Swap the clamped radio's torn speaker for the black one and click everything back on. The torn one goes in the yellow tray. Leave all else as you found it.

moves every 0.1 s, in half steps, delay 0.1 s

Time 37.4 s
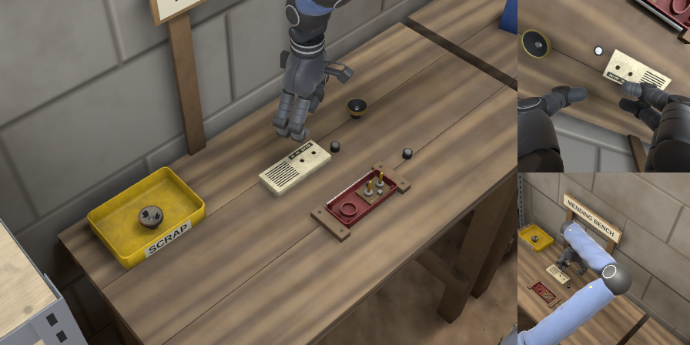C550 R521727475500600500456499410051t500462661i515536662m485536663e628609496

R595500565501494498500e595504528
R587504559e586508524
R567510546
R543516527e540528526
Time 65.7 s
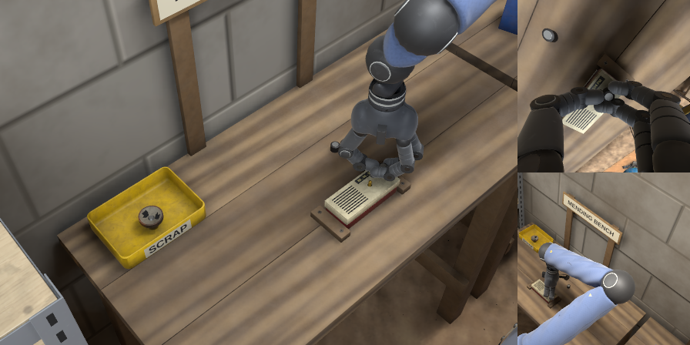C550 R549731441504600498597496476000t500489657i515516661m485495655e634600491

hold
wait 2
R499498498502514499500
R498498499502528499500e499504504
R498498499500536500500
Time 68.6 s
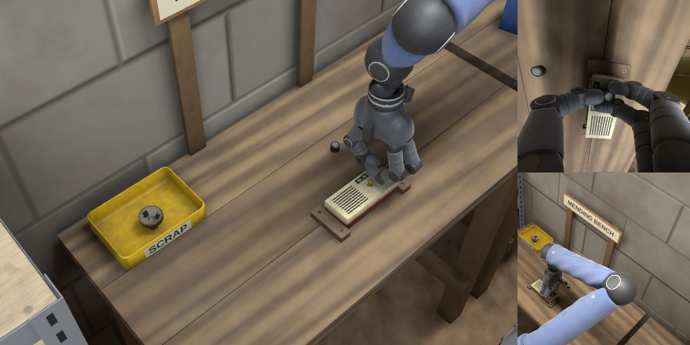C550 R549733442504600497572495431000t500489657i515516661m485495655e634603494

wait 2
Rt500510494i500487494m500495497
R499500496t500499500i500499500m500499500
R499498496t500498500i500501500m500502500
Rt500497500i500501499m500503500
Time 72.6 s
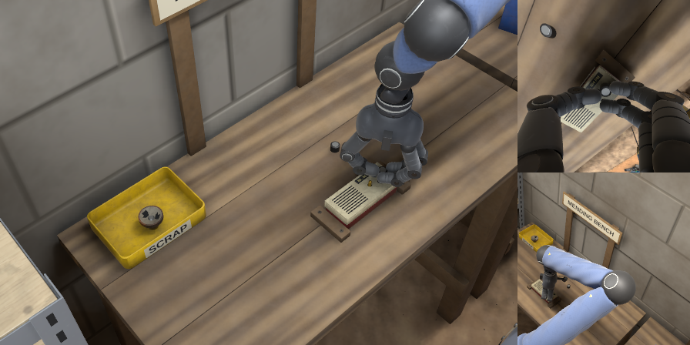C550 R549732439500600500597500476001t500486657i515519660m485500653e635600491

R501500496t500522486i500477488m500492497
R501506496t500522485i500476487
R503510497i500475487m500492496
R503516497t500523484m500492495
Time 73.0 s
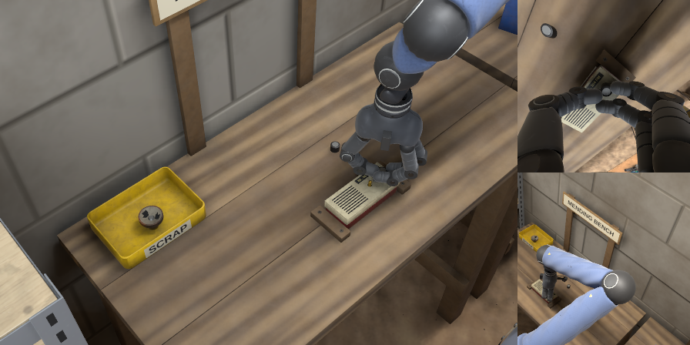C550 R549732439500600500597500476000t500487658i515519660m485498654e634600491

R503520497
R503524497
R503526495
hold
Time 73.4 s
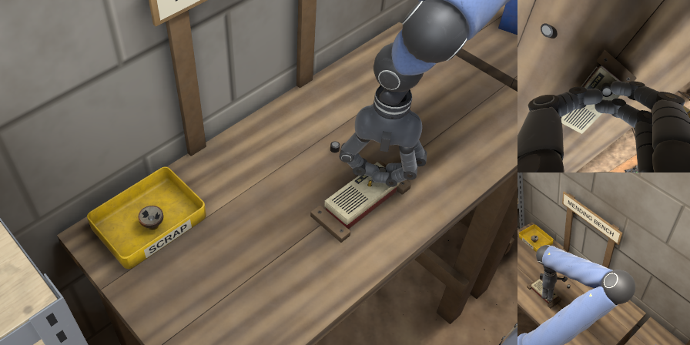C550 R549733440500600500597500476000t500487657i515520660m485497654e634600491

R505520495
R505512496
R505504496
R505498496e508498500
R505496495e508496500
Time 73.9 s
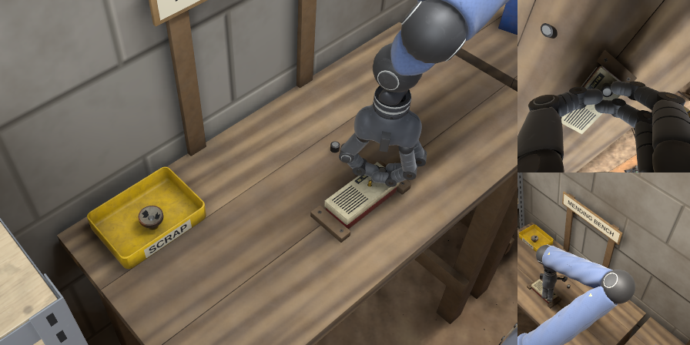C550 R549733440500600500597500476000t500487658i515520661m485497654e634600491

R505496495e505500503
Re504504505
hold
hold
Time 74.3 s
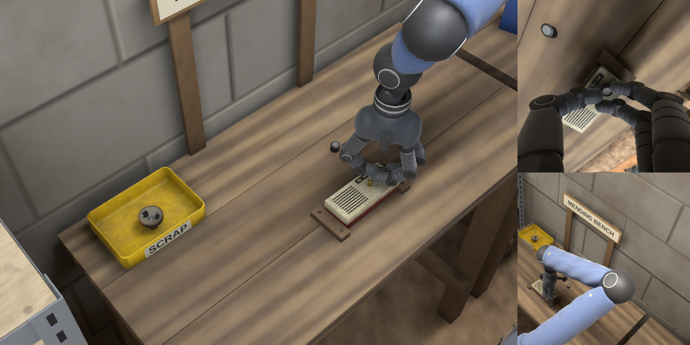C550 R549732439500600500597500476000t500487658i515519661m485497655e634599491

Rt500512492i500487494m500496497
R505500495t500500499i500499500m500499500
Rt500499500i500501500m500502500
R503498497t500498500i500503501m500503500
Rt500497500i500505500m500504500
R501494498t500493500i500508500m500513502
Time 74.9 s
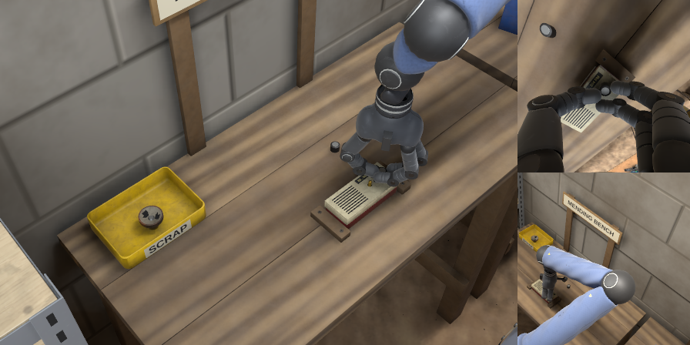C550 R550732439500600500597500476003t500484659i515521662m485499655e635599491

R499478498t500489500i500508499m500521504
R495462504502502499500t500492500i500503499m500519504
R479468522502508499500t500497500i500498499
R461484546500516500500i500496499m500506501
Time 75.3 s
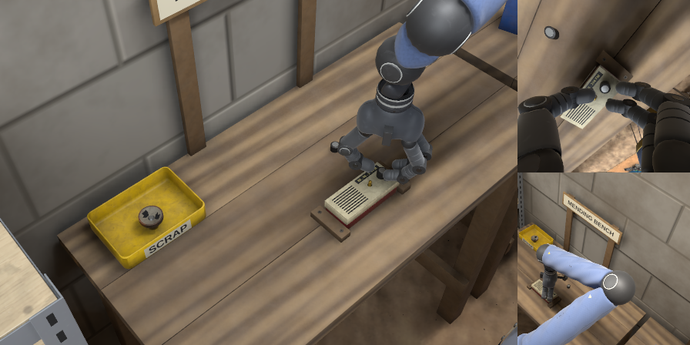C550 R549727440500600500597500475027t500474659i515527661m485519659e637597489

R441498572500532500500t500501500e485518513
R431504588500546500500e477522513
R431514588502552499500e467530515
R439528577502548501500e464538520
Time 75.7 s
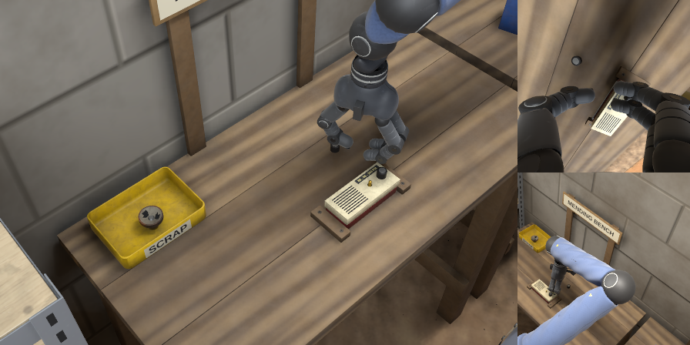C550 R537727456501600499588499452026t500475659i515524660m485523660e632602492

R458540551502532501500
R480542524502516501500
R493526506502506501500
hold
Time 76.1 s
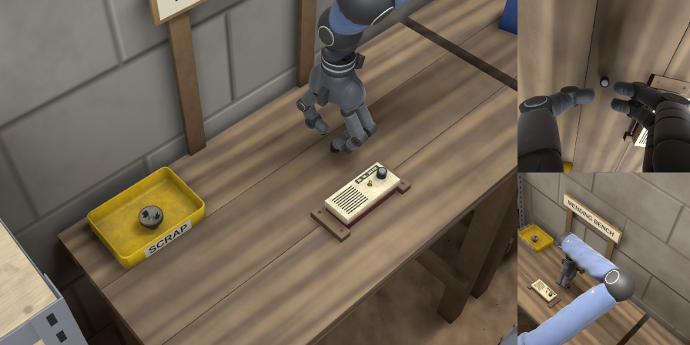C550 R529736466501600499576499435026t500475659i515524660m485523660e627608495

hold
hold
hold
hold
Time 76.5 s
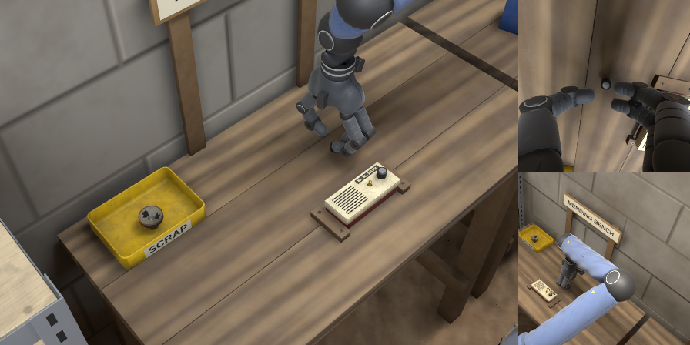C550 R529736466500600500576500435026t500475659i515524660m485523660e627608495

hold
R501516496
R503532495
R501534498
R499520498
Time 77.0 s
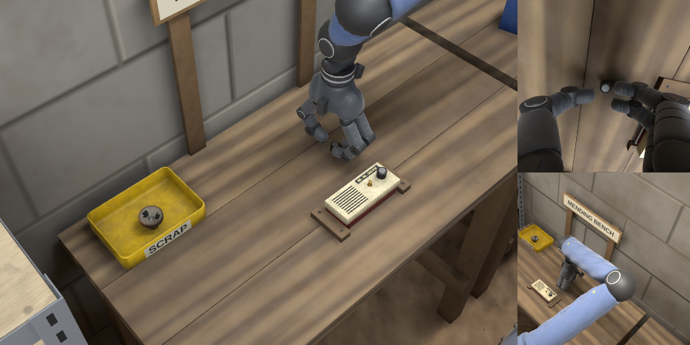C550 R530741466500600500576500435026t500475659i515524660m485523660e625611497

R499508496
hold
hold
hold
hold
